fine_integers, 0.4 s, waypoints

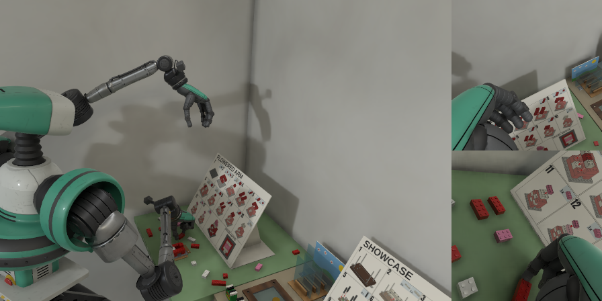R 518 -106 15, 1 2 -100, 100 1 1, 16, tips 15 23 124, 15 65 125, 7 44 69, -10 40 61, -21 40 56. L 509 -197 500, -27 -22 -94, -82 57 10, 45, tips 15 -17 124, 21 -77 125, 4 -77 125, -13 -77 122, -28 -80 109. Base. Camera -427 -862 878, 79 47 -38, 52 -85 3
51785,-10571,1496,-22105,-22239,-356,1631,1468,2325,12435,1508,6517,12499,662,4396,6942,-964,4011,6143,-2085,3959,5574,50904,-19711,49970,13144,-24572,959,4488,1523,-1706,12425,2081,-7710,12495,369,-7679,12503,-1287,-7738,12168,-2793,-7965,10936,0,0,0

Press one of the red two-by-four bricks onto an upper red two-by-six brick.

49645,-11913,5381,-24471,-19620,-366,89,1563,3564,12185,1608,5530,12216,665,4396,6557,-961,4099,5755,-2106,4063,5303,50946,-19716,49950,13142,-24568,956,4508,1508,-1717,12425,2079,-7759,12482,370,-7666,12492,-1291,-7742,12164,-2804,-7927,10933,-6,2,0
